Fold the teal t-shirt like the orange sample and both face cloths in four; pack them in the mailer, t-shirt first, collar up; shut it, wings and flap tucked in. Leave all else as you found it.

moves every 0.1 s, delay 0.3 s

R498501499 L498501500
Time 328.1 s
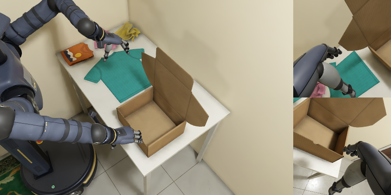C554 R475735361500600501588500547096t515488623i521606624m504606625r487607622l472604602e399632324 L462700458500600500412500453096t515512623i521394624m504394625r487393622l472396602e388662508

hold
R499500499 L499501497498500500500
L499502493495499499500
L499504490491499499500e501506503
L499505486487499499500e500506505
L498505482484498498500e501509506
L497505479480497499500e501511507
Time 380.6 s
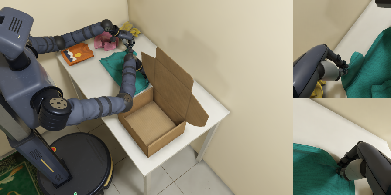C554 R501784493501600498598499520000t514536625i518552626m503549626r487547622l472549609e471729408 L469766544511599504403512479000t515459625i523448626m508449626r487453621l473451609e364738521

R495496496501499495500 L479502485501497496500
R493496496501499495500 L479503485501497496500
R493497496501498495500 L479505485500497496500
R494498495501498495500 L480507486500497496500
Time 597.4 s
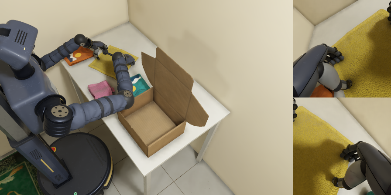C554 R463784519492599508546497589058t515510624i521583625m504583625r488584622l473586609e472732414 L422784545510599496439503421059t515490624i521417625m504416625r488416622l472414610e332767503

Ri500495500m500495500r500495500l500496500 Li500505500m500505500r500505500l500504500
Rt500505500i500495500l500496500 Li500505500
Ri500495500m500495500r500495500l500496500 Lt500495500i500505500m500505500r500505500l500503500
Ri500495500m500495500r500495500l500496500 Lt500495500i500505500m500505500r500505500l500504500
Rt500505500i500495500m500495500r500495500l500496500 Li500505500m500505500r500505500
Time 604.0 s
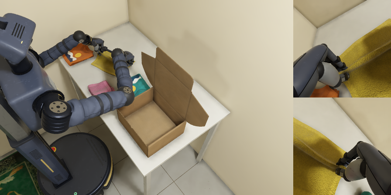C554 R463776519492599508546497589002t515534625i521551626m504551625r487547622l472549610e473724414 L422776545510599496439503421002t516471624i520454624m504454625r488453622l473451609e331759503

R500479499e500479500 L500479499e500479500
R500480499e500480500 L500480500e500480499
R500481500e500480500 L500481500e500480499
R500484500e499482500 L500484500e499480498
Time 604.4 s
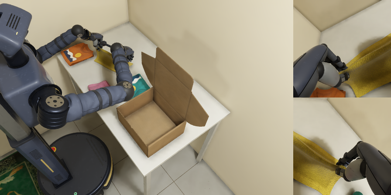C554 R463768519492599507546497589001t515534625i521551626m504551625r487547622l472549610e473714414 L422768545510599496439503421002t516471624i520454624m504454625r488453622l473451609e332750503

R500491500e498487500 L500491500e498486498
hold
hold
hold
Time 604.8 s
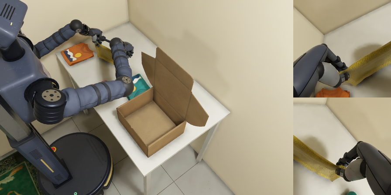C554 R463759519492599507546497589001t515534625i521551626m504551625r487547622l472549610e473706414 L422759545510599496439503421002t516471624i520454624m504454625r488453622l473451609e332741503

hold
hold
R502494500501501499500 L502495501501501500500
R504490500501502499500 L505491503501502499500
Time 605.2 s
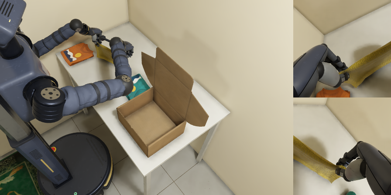C554 R463758519492599507546497589001t515534625i521551626m504551625r487547622l472549610e472705414 L422758545510599496439503421002t516471624i520454624m504454625r488453622l473451609e331740503

R506488501501503499500 L508488504501503499500
R507488501502503499500 L509488504501504499500
R507488501502503499500 L511488505502504499500
R508488500502504499500 L512489506502504498500
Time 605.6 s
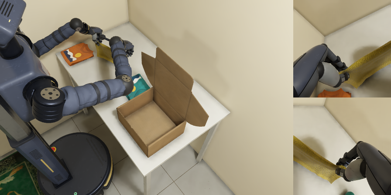C554 R464757519493599508547496588001t515534625i521551626m504551625r487547622l472549610e473704414 L423756546510599497438504421002t516471624i520454624m504454625r488453622l473451609e332739504

R509491501502504499500 L513492507502504498500
R509495501502504498500 L514496507502504499500
R509498501502505498500 L515498507501505499500
R510500501501505499500 L515499507501505498500
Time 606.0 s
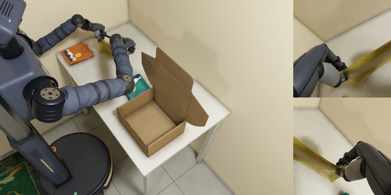C554 R467751519495599512552493585001t515534625i521551626m504551625r487547622l472549610e474702413 L428751548513599499434507425002t516471624i520454624m504454625r488453622l473451609e336737507

R510501501501505499500 L515501507501505498500
R509501501502505499500 L515501507502505498500
R509502501502505499500 L515501507502505498500
R509503501501504499500 L514502506501504499500
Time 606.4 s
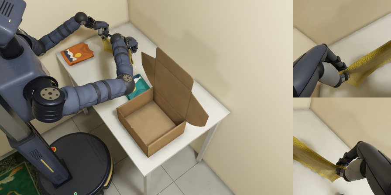C554 R472750520498599514558490581001t515535625i521551626m504551625r487547622l472549610e474702413 L435750551514599500429510430002t516471624i520454624m504454625r488453622l473451609e340736510

R507503501501503499500 L512503505501504499500
R506503500501503499500 L510503504501503499500
hold
R501500500 L501500501
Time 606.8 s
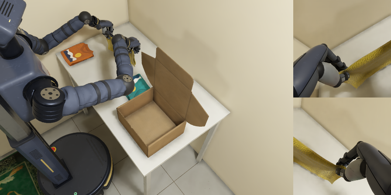C554 R475750521500599517563487577001t515535625i521551626m504551625r487547622l472549610e474703414 L440751554516599501425513435002t516471624i520454624m504454625r488453622l473451609e345735511

L500500500
hold
hold
hold
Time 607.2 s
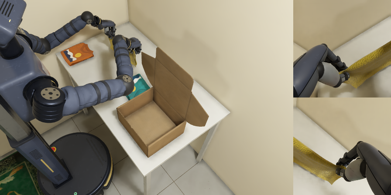C554 R478751521501598518565486575001t515535625i521551626m504551625r487547622l472549610e473704414 L444751556517599501423514438002t516471624i520454624m504454625r488453622l473451609e347735512

hold
hold
hold
hold
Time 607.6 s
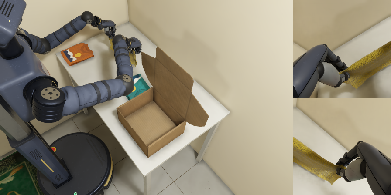C554 R478751521501598518565486575001t515535625i521551626m504551625r487547622l472549610e473704414 L444752556517598501423514438002t516471624i520454624m504454625r488453622l473451609e347735512

hold
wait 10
R500503499 L499503500
R499507499 L499507499
R499509499501500499500 L499509499501500499500
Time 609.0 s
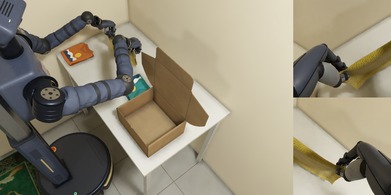C554 R478751521501598518565486575001t515535625i521551626m504551625r487547622l472549610e473704414 L444752556517598501423514438002t516471624i520454624m504454625r488453622l473451609e347735512

R499509498 L499508498
R498509497e501502498 L498508497
R497509497501500499500 L497509496501500499500
R496508496502500499500 L495509496501500498500
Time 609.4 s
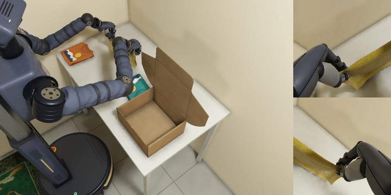C554 R477754521502598518565485575001t515535625i521551626m504551625r487547622l472549610e473705413 L444755556518598502423515438002t516471624i520454624m504454625r488453622l473451609e346736511

R493508494502500499500 L494509495501500498500
R492508492502500499500 L492508493502500498500
R491506492501500498500 L491506491
R491504491501500498500 L490504491501500499500
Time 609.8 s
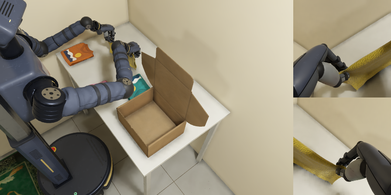C554 R476758519503598520565483574001t515535625i521551626m504551625r487547622l472549610e473707412 L442758554520598503423517438002t516471624i520454624m504454625r488453622l473451609e343738508

R489503491 L489502491501501499500
R489503490501500499500 L488502490501501499500
R488503489501500499500 L488502490501500498500
R488503489502500499500 L488503490501500498500
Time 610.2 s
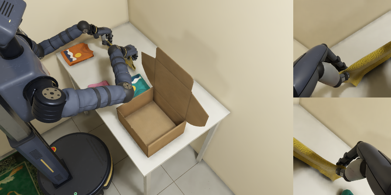C554 R472761516506597522564479574001t515535625i521551626m504551625r487547622l472549610e473710409 L438761551522597505424520439002t516471624i520454624m504454625r488453622l473451609e338739505

R488504490502500499500e501505493 L488505490501500499500
R489506490502500499500 L489506490502500499500
R489506490501500498500 L489506491502500498500
R489507490501500498500 L489507491501500498500
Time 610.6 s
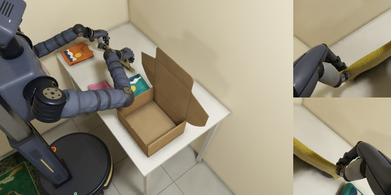C554 R467762511507597525564477573001t515535625i521552626m504551625r487547622l472549610e474714405 L433762546524597506424523439002t516471624i520454624m504454625r488453622l473451609e331741501

R489508491502500499500 L489508491501500498500
R490509491502500499500 L489509491501500498500
R490509492 L490509491501500499500
R490509492501500498500 L491509492501500499500
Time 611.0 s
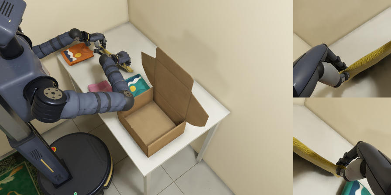C554 R462765507510596527563473573001t515535625i521552626m504551626r487547622l472549610e473717402 L428765542527596509425526440002t516471624i520454624m504454625r488453622l473451609e324742496

R491510493502500498500 L491510493502500498500
R491511493e497506496 L491511493
R492510493501500499500e497505497 L491510493501500499500
R492510494501500499500e496506496 L492510494501500499500
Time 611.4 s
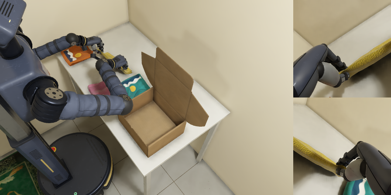C554 R458769504512595529563470572001t515535625i521552626m504551626r487547622l472549610e472721399 L424769539529595510425529440002t516471624i520454624m504454625r488453622l473451609e319742491

R492510494501500499500e496507496 L493510494501500498500
R493509494502500499500e496507496 L493510494501500498500
R494510494502500498500 L493510494501500499500
R495509495 L494509495502500499500
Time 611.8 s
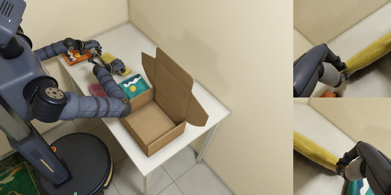C554 R455773501513594531562468571001t515535625i521552626m504551626r487547622l472549610e470724397 L421773536531594512426532441002t516471624i520454624m504454625r488453622l473451609e314742486

R495509495501500499500 L495509495
R495509495502500499500 L495508496501500498500
R496508496 L495508496501500498500
R496507496501500499500 L496507497
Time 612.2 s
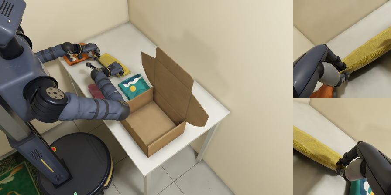C554 R452777499515593533562465571001t515535625i521552626m504551626r487547622l472549610e468727395 L418778534533593514427535442002t516471624i520454624m504454625r488453622l473451609e311743481

R497506497501500499500 L497506497501500499500
R499503498
hold
hold
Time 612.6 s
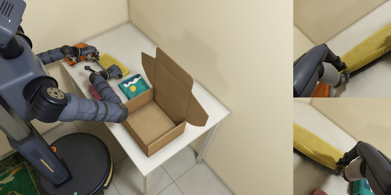C554 R450781497516592535561463570001t515535625i521552626m504551626r487547622l472549610e466729394 L416781532535592515427537442002t516471624i520454624m504454625r488453622l473451609e309743477

hold
R499499500t501511497i499494498m500499499r500503500l499502500 L499499500t500493498i500502499m500499500r499496500l498497501
R499497500t501498499i500507501m499511501r499511501l498511501 L499497499t499504500i501486503m500486502r498485502l496487503
R499496499t500484500i500522500m499523501r498530502l498523501 L499497499t499516501i501470503m500469502r498469501l498470502
R500496499t500479500i500525499m500526500r499529500l500528500 L499497499t499519501i500467502m500467501r500467500l501469500
R499497499t500481500i500521499m500517499r501520499l502520499 L499497499t500516500i500475499m501479499r501479498l503477498
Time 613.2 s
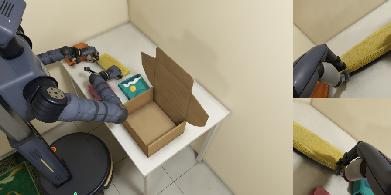C554 R450781497517592535561462570002t515535625i521552626m504552626r487547622l472549610e466730393 L416781532536592516428538442002t516471624i520453624m504453625r488453622l473450609e309743476

R499497499t500491500m500508499r502508498l502510499 L499496499i500486497m500489498r502490498
R499497499l501505499 L499496499m500495499r501496499l501495499
R499497500l501503499 L499497499t500501500i500497499
R499497500 L499498499
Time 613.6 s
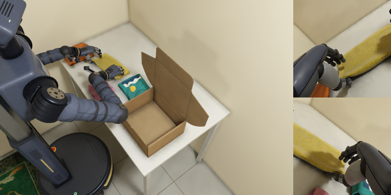C554 R449780497517592535561462570044t515517625i521576626m504577626r486577622l471577610e466730393 L416780532536592516428538442052t515488625i521422627m504421627r487419623l471418611e308742476

R499497499 L499497500
R499497499 L499497500
R499496499e503496502 L500496499
R500494499499500500500 L503489498499500503500
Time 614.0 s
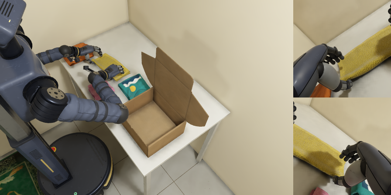C554 R449778496517592535561462570050t515514625i521579626m504579626r488580622l473582609e467729393 L415779531536592516428538442060t515491624i521416625m504416625r488415622l472413610e308742476

R502492499498499501500 L507483498498500505500
R503491498498499502500 L510480498497500506500
R504489498498499502500 L511480498496501507500
R504488497498499502500 L511483497497503507500
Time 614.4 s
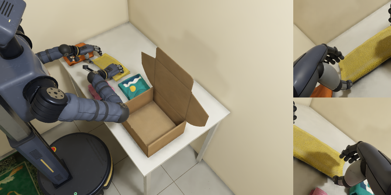C554 R449777496517592535561462570050t515514625i521579626m504579626r488580622l473582609e468728393 L415777531535592515427537442060t515491624i521416625m504416625r488415622l472413610e308742477

R504488497498499502500 L511488497498505506500
R504488496497498502500 L512493497499507505500
R505488496497498502500 L513495497500509504500
R505488495497498503500 L514495496500510503500
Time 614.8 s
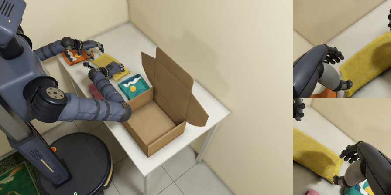C554 R450773495514594532561466572050t515514625i521579626m504579626r488580622l473582609e471726392 L419769530526596511424527441060t515491624i521416625m504416625r488415622l472413610e314742485

R505488493497498503500 L515495495500511503500
R504488492497497501500e512487496 L516496495500511504500
R505489491497496501500 L516496496500512504500
R506489490496496501500 L515496495500512504500
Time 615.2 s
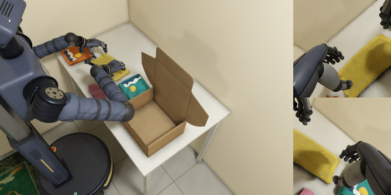C554 R452767493509595528560472575050t515514625i521579626m504579626r488580622l473582609e474722391 L425765528520598507415521452060t515491624i521416625m504416625r488415622l472413610e318740494

R506489489496496500500 L514497496500512504500
R505489488497495500500 L512498496500512504500
R507489486497495501500 L510498496500513504500
R507490485496496501500 L508499497500513503500
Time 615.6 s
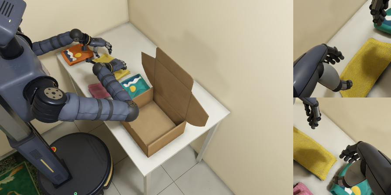C554 R454763489506597525557476579050t515514625i521579626m504579626r488580622l473582609e479717388 L431764526515599504407516466060t515491624i521416625m504416625r488415622l472413610e325737503

R507490485496496500500 L506500498500513502500
R507491485497495500500 L504500499500514502500
R507491485497495501500 L504500499500514502500
R508491485496495501500e510483486 L504499499500514501500
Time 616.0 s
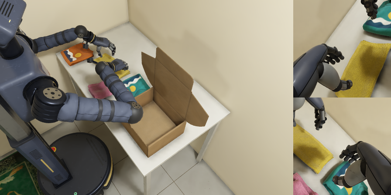C554 R457758483504598519551481584050t515514625i521579626m504579626r488580622l473582609e484712383 L436763524509600502401509487060t515491624i521416625m504416625r488415622l472413610e330734510

R507492485496495501500e509483487 L504500498500514501500
R507492485497495500500e507485486 L503500499500513501500
R507492485497495500500 L502501499501513501500
R506493486497495500500 L502500499501513501500
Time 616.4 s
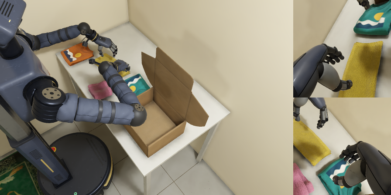C554 R459754477503599515546485588050t515514625i521579626m504579626r488580622l473582609e488706376 L437763524507600501400507505060t515491624i521416625m504416625r488415622l472413610e334731515

R505493487497495500500 L503500499500513501500
R505493487497494500500 L503501499500513501500
R506494487497494500500 L502501499500512501500
R505495487498495500500 L501501499500512501500
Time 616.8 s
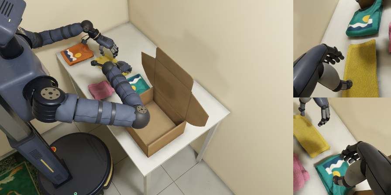C554 R463750470501599510538490592050t515514625i521579626m504579626r488580622l473582609e491700370 L439764523505600500404505528060t515491624i521416625m504416625r488415622l472413610e337728517

R504495487498495501500 L501501499501512501500
R504495488498495501500 L501501500501511502500
R505495489498495500500 L501502500500510502500
R504496489498496500500 L502502500500510501500
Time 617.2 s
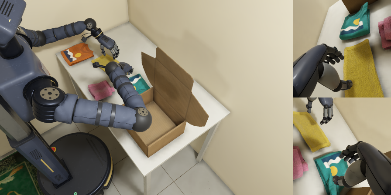C554 R465748465501600507531493595050t515514625i521579626m504579626r488580622l473582609e492695364 L439764523504600500410503543060t515491624i521416625m504416625r488415622l472413610e342727519

R504496490498496500500 L501502500500510501500
R503496491498496500500 L500501499500509501500
R503497491498496500500 L500501499500508500500
R503497492498497500500 L500502500500507500500
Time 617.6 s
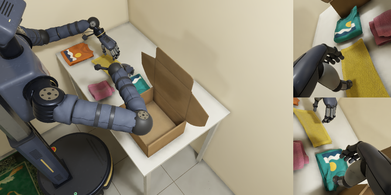C554 R467746459500600504523496597050t515514625i521579626m504579626r488580622l473582609e493692359 L440765523501600500419501559060t515491624i521416625m504416625r488415622l472413610e346726521

R502498493499497500500 L500502500500506501500
R501499496
hold
hold
